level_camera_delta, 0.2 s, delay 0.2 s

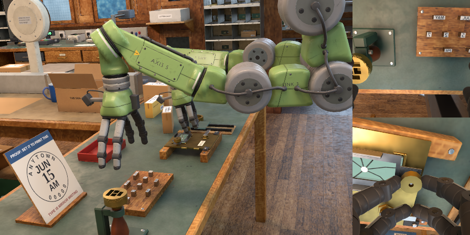R 20 471 1369, 22 97 -3, 13 0 99, 19, tips 18 -17 147, 18 18 146, -18 8 143, -18 -8 143. L -146 351 879, 0 100 0, 33 0 94, 126, tips 18 74 147, 18 -74 147, -18 -74 147, -18 74 147. Base. Camera 535, -2 30 95, 100 7 0

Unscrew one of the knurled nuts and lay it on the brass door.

R500499501500494500486t500505498i500494498m500503501r500498500 L500499500500500500500 B500500500
